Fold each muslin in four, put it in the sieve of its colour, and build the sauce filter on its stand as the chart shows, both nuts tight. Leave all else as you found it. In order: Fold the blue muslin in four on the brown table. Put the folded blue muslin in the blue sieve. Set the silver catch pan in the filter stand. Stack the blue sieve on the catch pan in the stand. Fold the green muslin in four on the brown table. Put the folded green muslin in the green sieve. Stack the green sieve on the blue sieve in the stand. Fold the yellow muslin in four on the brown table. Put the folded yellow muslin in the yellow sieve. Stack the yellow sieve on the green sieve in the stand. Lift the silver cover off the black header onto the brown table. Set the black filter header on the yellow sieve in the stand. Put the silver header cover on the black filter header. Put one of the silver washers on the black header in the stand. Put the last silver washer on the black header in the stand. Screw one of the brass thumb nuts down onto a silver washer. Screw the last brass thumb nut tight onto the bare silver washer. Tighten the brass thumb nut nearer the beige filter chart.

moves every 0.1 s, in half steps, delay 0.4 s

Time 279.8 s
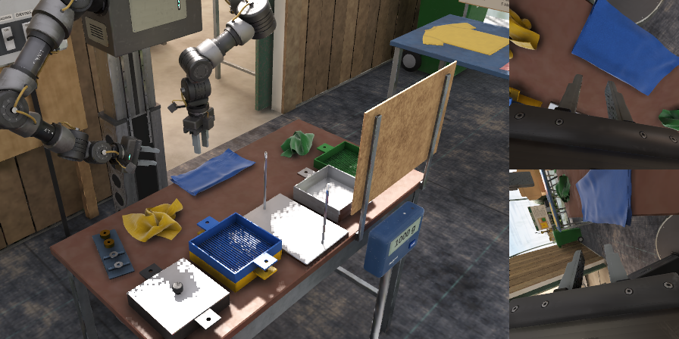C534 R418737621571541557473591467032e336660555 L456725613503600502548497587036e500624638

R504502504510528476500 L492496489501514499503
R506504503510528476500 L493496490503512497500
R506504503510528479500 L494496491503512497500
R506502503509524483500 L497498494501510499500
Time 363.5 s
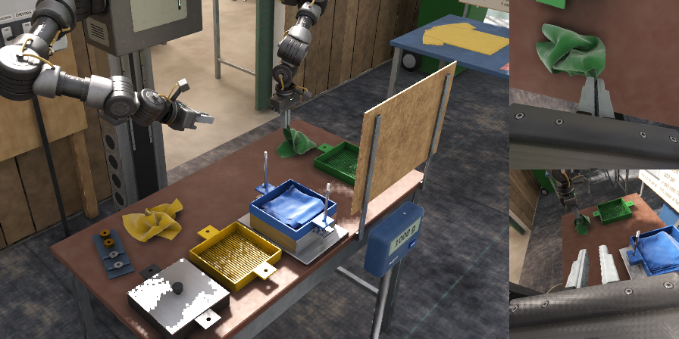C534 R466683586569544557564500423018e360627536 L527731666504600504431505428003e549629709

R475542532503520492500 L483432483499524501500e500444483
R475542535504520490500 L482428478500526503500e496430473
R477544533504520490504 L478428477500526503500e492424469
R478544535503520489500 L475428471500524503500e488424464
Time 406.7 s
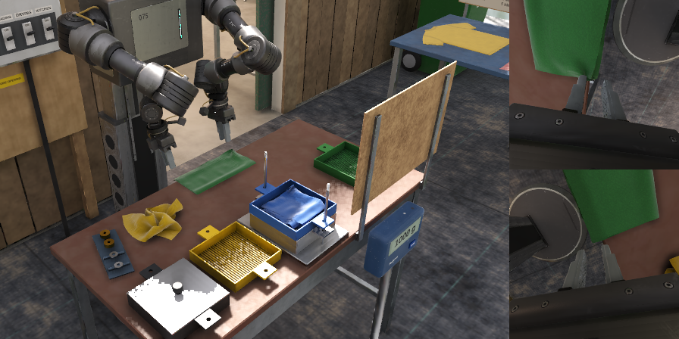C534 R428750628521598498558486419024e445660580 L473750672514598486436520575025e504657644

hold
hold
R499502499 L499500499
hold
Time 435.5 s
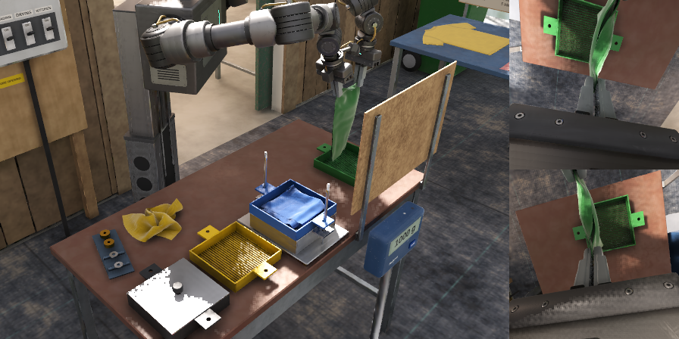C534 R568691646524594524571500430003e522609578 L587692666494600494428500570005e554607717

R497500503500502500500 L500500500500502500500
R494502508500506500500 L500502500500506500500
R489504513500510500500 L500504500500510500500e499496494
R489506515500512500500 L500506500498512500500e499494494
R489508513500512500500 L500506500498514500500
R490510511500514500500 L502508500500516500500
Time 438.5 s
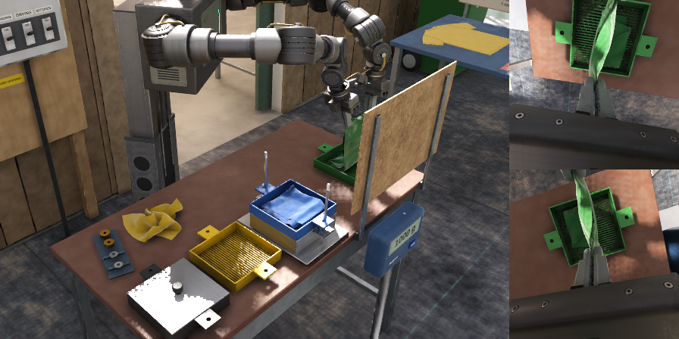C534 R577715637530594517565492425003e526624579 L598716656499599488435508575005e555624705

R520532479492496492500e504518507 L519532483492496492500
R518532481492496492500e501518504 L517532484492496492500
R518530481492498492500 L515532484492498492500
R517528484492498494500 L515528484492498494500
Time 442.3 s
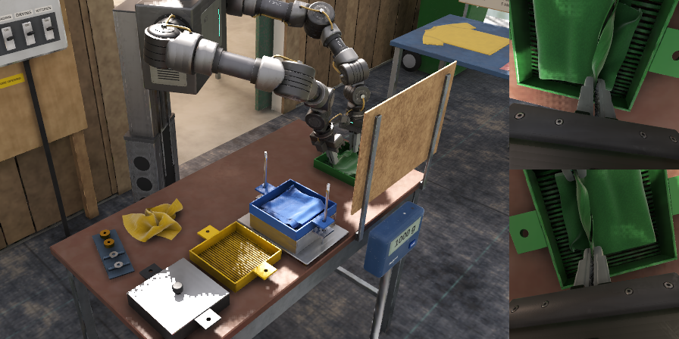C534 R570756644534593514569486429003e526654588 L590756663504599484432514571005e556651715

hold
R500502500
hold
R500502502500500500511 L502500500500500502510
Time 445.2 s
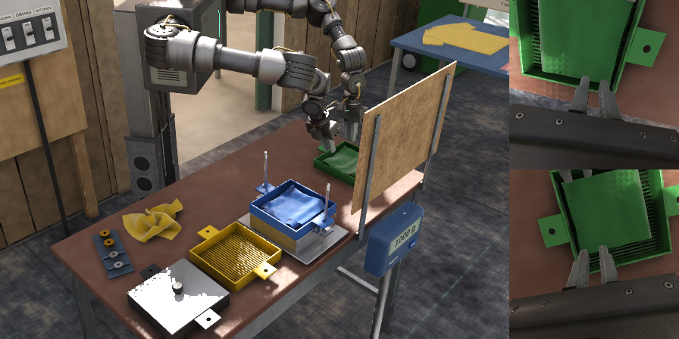C534 R566745648534593514569486429017e528647588 L587746667503599484432514572016e558644723

hold
hold
hold
R499498494498494500500 L500494502500498502500
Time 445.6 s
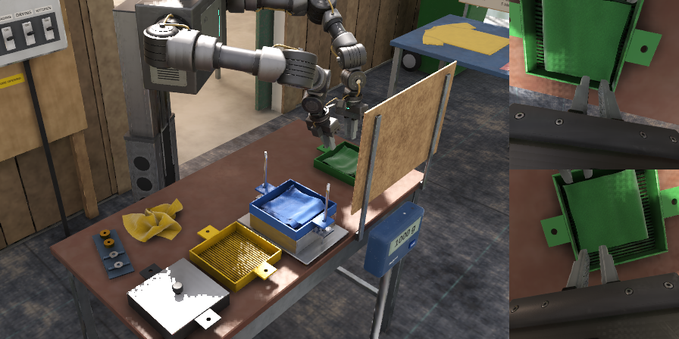C534 R566743648534593514569486429017e528645588 L586744667503599484432514572016e558641723

R497496488494486501500 L501488506500498502504
R498494482491476504500 L503478512499496504500
R497496480489470505500 L499474515499494506503
R497494478487466505500e502472500 L498468517500492508500
R497494478487466505500 L493466516499494506503
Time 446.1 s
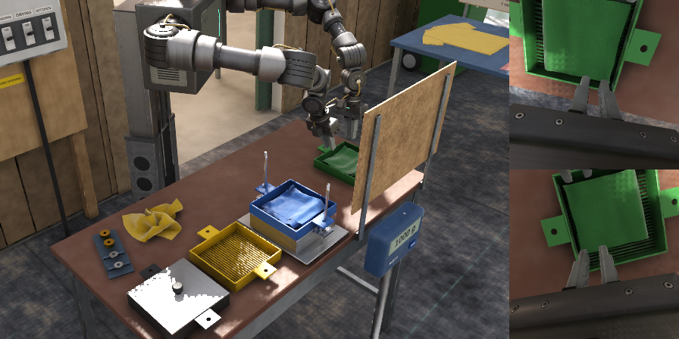C534 R566743648533593514569486429017e528645588 L586744667503599484431513571016e558641723

R497496478487466505500 L490462517499494506500
R497498478487466505500 L486462518499494506503
R497498480487466507500 L483460516500494508500
R500498482487466507500 L481460517500494508503
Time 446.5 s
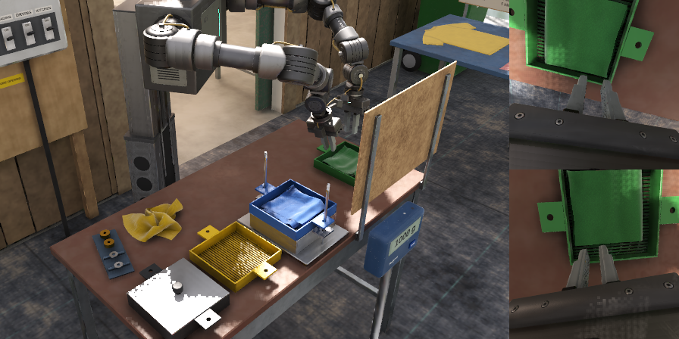C534 R566742644528595513582483445017e528641587 L587739670500599484428511569023e559638726

R503498485487466505500 L481456517496492509500
R503500487489466505500e502502508 L477456518492490510505
R504502491491464504500 L475452514484486512500
R504502491493464506500 L470450513478484513505
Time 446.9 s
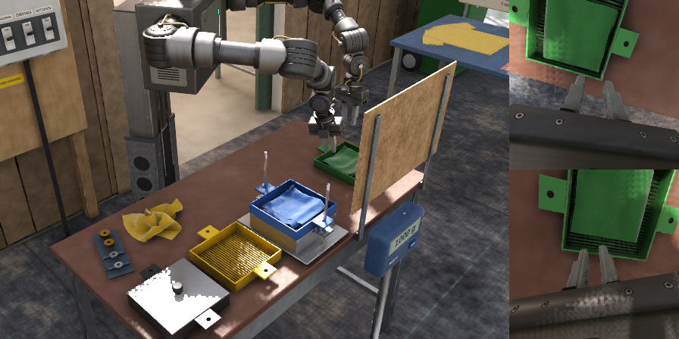C534 R565742640522597511593483467017e528637588 L584731673496599483425508566029e559633732

R504504491495466505500 L463450511475484514500
R504502491495466505500 L458446512473484515505
R504506491495466503500 L451444511473482515500e474494590
R504506493495464503500e499510506 L447440510473482515506e468496594
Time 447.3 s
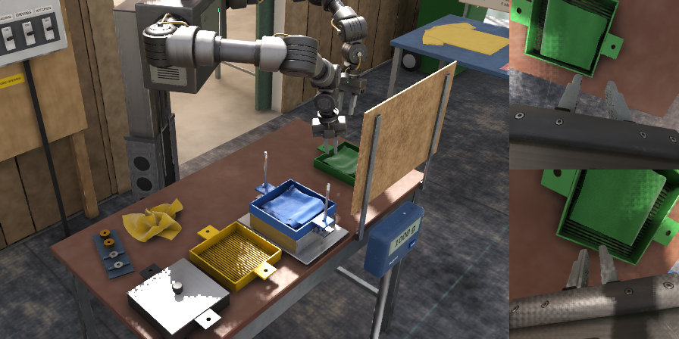C534 R566742637516598508598485491017e529636590 L580722676491597478420506560037e558628741

R504506491495466503500 L443438511475482514500
R504508491495466505500 L439436510475484514505
R506508490495466503500e501504514 L435432511475484514500
R504510493493466504500e501518514 L431432512473484515505
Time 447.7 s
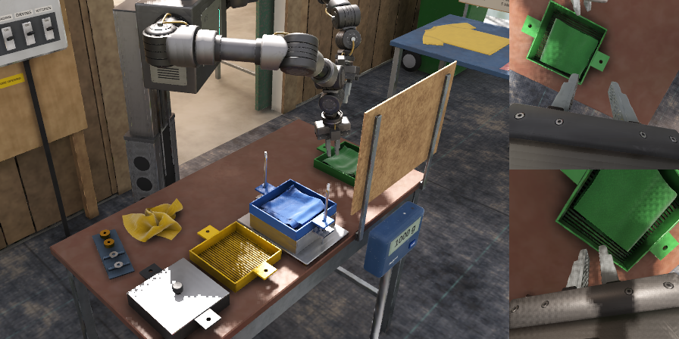C534 R567742635511599507598488516017e529635592 L572712678486590460413508549047e554628759

R503512493493464504500e501524512 L427430513473482515500
R503512493495464505500e501524512 L423428512473482515505
R503514493495466505500e499522515 L421426512475484514500
R504512493495466503500e499520515 L420426510475484514500
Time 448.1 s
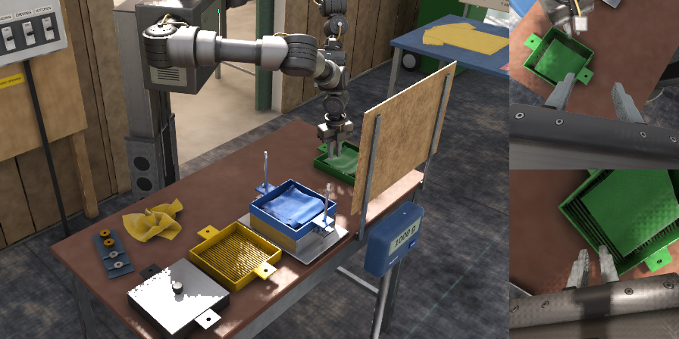C534 R568744634506600506592492539017e529637594 L560699680484581443407508537058e547628776

R503510495495472503500e500520516 L430438510478488513500
R501508496497480503500 L446454506484490510500
R501504498498490500500 L472474502491496506500
L490490500497498503503
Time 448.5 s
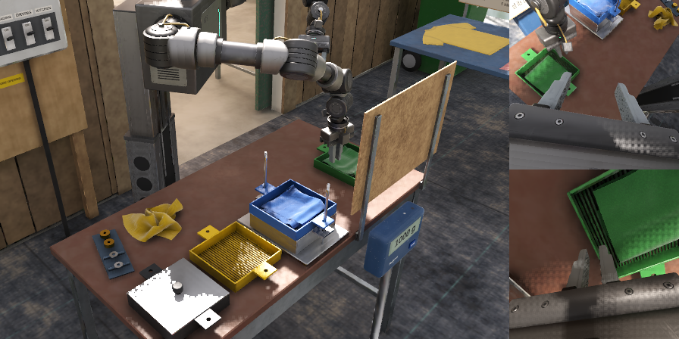C534 R569746632502600503580497560017e529641596 L545685683486568428403504523068e535630793

R501502498
R500500498500500500500
hold
hold
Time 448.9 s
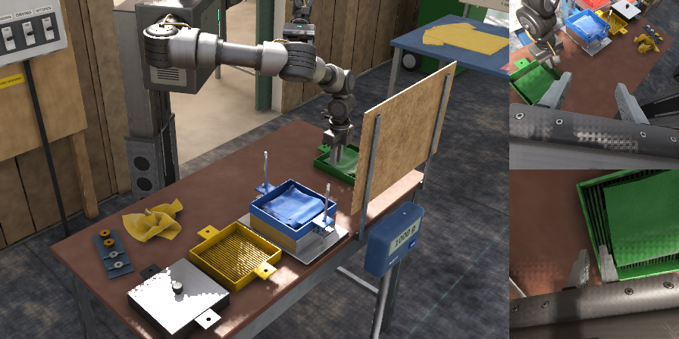C534 R569748632500600500570500571017e529644598 L534675685487558420401500516068e527630801

R500500500
hold
hold
hold
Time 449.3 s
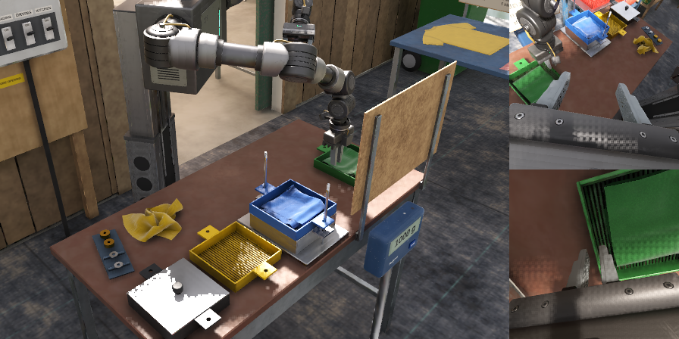C534 R569748631500600500570500571017e529644598 L534675685487558419401500516071e526630802

R498506500
R498512500
R498518500
R500522498
R500526498
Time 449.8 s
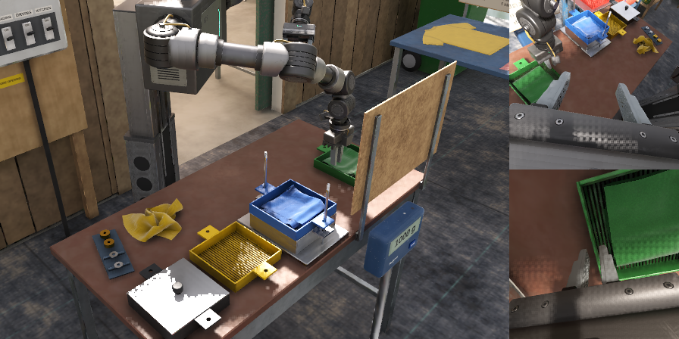C534 R569748631500600500570500571017e529644598 L534675685487558419401500516071e527630802

R500528500
R500526502e496532507
R500524500e495530503
R500522498e497524505
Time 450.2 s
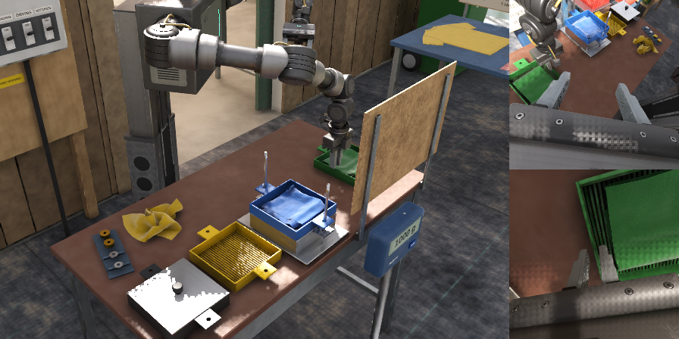C534 R569752631500600500570500571017e529647599 L534675685487558419401500516071e527630802

R500516500e499518506
R498508500
hold
R500500500500500500500
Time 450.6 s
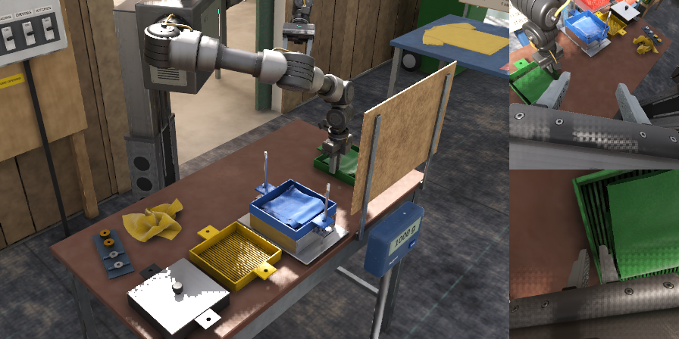C534 R569757631500600500570500571017e528652600 L534675685487558419401500516071e527630802

hold
R500500500
R500498500500500502483
R502498500
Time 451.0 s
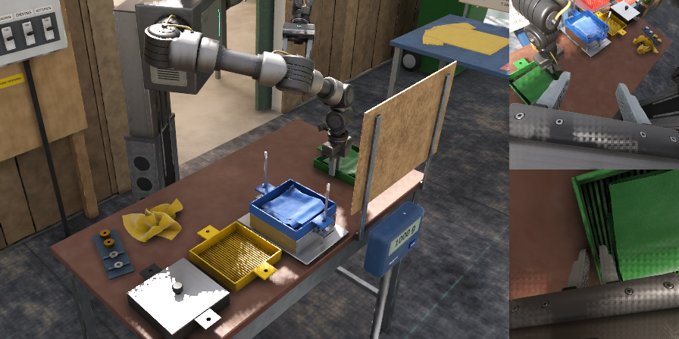C534 R569759631500600500570500571017e528654600 L534675685487558419401500516071e527630802

hold
hold
hold
hold
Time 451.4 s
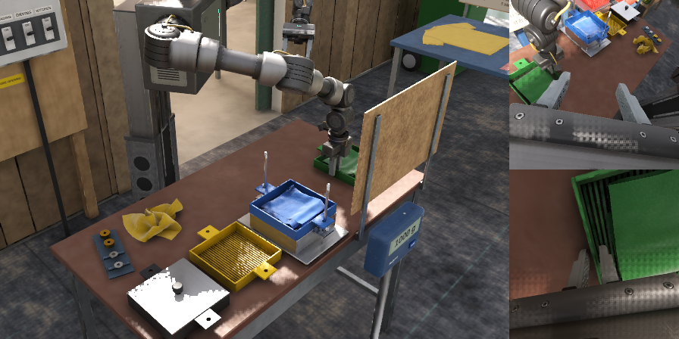C534 R569759631499600500570500571010e528654601 L534675685487558419401500516071e527630802

R500486500
R500468498
R500446498500500498500
R499432494
R498426492500500498500
R497428488
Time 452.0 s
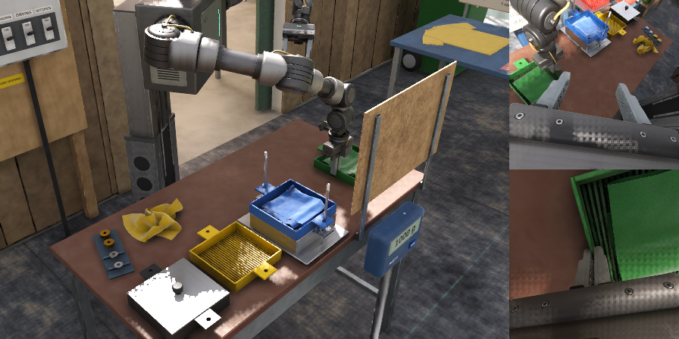C534 R569758631499600500570501571004e528654601 L535675685487558419401500516071e527631802

R494432483
R492434475
R488434466
R487436460e492442446
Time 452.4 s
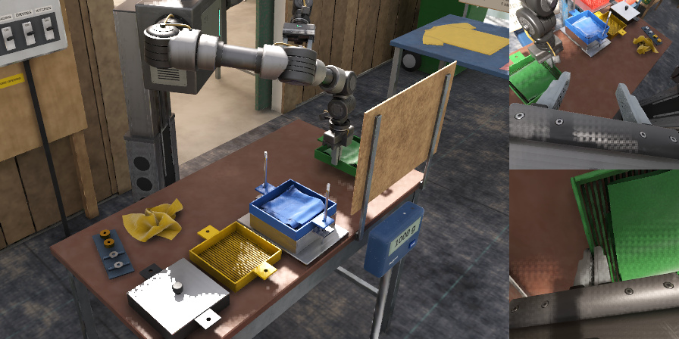C534 R569746630500600499570501571004e529645596 L534675685487558419401500516071e527630802

R485438454
R482442451
R482444449
R482448449
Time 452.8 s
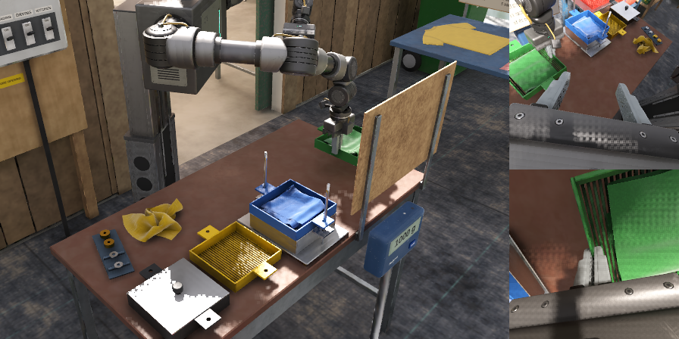C534 R567734626500600499570501572004e528635589 L535675685487558419401500516071e527631802

R480452447
R478454448
R477454446
R477456444
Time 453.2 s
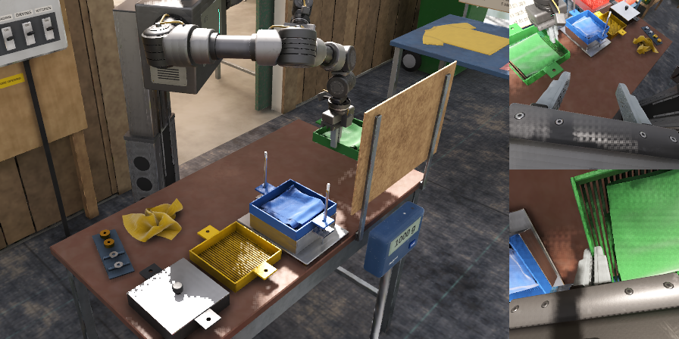C534 R564722616500600499570501572004e526625578 L535675685487558419401500516071e527630802

R476458440
R474460440
R471462439
R467468438
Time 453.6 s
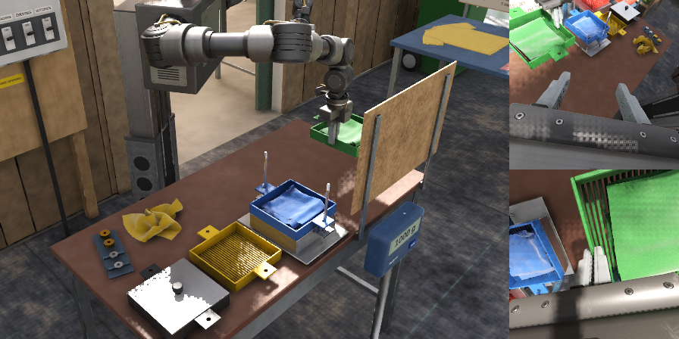C534 R560713606500600499570501572004e521618567 L535675685487558419401500516071e527630802

R464476441e457478446
R460482444e455482447
R459488446e455490447
R457494446e455496449
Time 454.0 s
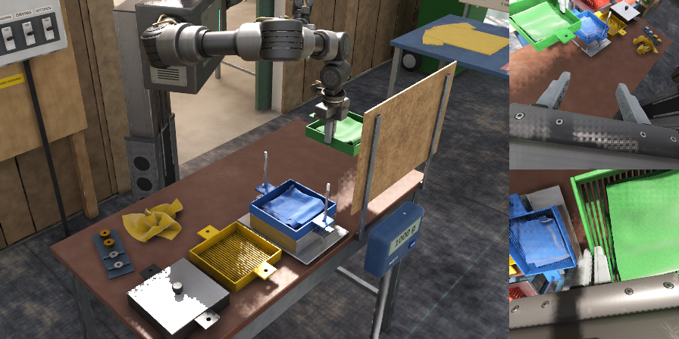C534 R555705594500600499570501572004e514613556 L535675685487558419401500516071e527630802

R455498447e450498446
R452500445e449500448
R450500446e445502447
R448498444e443502450
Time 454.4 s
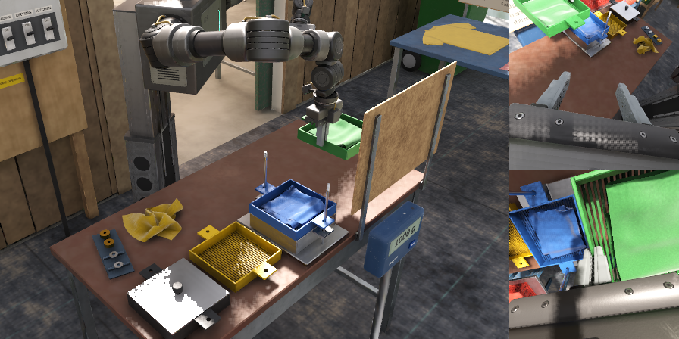C534 R547701583500600499570501571004e505610545 L534675685487558419401500516071e527630802

R449498446e442502452
R449498446e440504454
R451498448e439506457
R451498448e437506459
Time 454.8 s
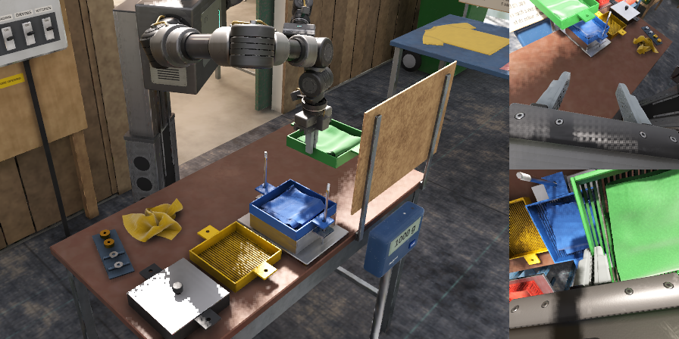C534 R538701572500600499570501572004e496609535 L535675685487558419401500516071e527630802

R449504448e435512460
R449510450e439514465
R451516450
R454520453
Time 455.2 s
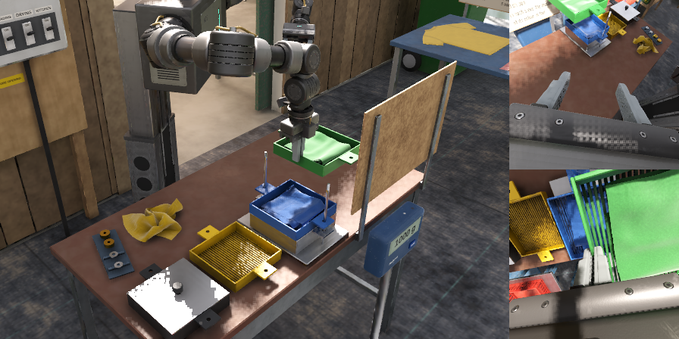C534 R528701561500600499570501572004e484610526 L534675685487558419401500516071e527630802

R460522462 L500500500
R471516472
R484508485
hold
